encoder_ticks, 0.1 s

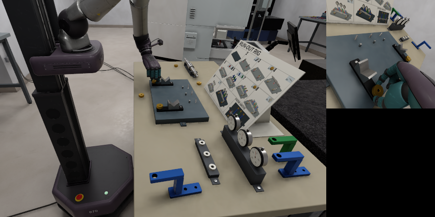R joints 30 59 54 127 82 -79 -19, 401 -16 913, 1 0 -100, 35 -94 1, 11, tips 12 27 125, 20 63 126, 6 45 75, -9 41 67, -20 39 60. Torso joints 772. Base. Camera 236 -910 1331, 20 81 -55, 98 -21 4
2395,2720,2658,3495,2977,1150,1831,11,12,27,125,20,63,126,6,45,75,-9,41,67,-20,39,60,772,0,0,2048

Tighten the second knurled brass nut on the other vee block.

2395,2720,2659,3494,2978,1150,1830,0,21,47,119,18,45,119,6,45,75,-9,41,67,-20,39,61,772,0,0,2048
